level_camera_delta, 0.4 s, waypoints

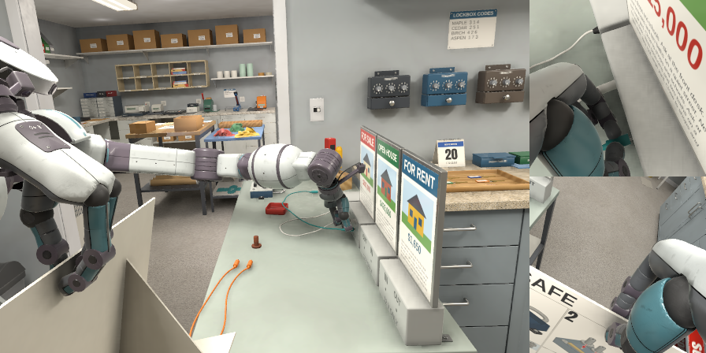R -214 187 361, -13 99 1, 98 13 -18, 0, tips 22 44 152, 29 61 154, 7 62 154. L 238 485 1107, 28 93 -24, 3 -26 -96, 0, tips 24 -44 133, 28 -68 136, 9 -56 78. Base. Camera 517, -1 25 97, 100 5 0

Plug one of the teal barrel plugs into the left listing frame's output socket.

R501500500500500500500t503529488i499480490m500490495 L506499496500500500501t505480489i504519488m500500500 B500500500
